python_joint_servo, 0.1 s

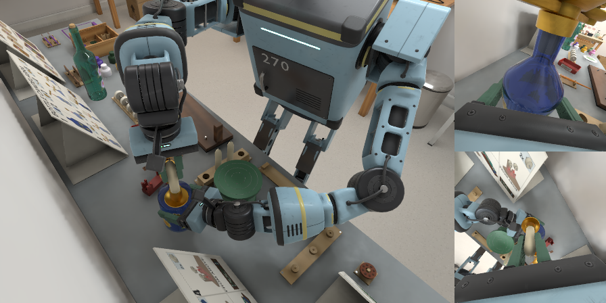R joints 122 -3 -86 46 -85 98 -5, 602 5 300, -1 1 -100, 81 -59 -2, 19. L joints 78 21 -76 72 -54 33 104, 561 -60 90, 13 -93 -35, -99 -14 1, 89. Torso joints 435. Base. Camera 831 309 776, -54 -40 -74, -61 79 2
right.servo_j([2.130, -0.047, -1.504, 0.797, -1.488, 1.716, -0.085])
right.gripper.move(0.019)
left.servo_j([1.362, 0.372, -1.326, 1.264, -0.936, 0.574, 1.817])
left.gripper.move(0.089)
torso.move(0.435)
base.move(0.000, 0.000, 0.000)

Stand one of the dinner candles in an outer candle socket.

right.servo_j([2.130, -0.052, -1.504, 0.787, -1.488, 1.716, -0.089])
right.gripper.move(0.036)
left.servo_j([1.362, 0.372, -1.326, 1.263, -0.935, 0.575, 1.820])
left.gripper.move(0.079)
